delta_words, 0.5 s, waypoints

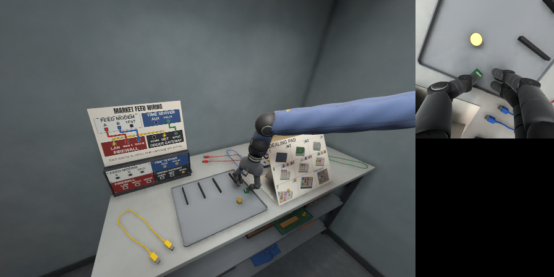R 188 549 528, -11 99 9, -75 -14 65, 26, tips 0 -25 177, 15 24 178, -15 24 178. Base. Camera 595, 0 46 89, 100 0 0

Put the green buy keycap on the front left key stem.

R right 16 up 3 near 14 tipnear 5 tipright 6 open 1t500499500i500501500m500500500 B500500500
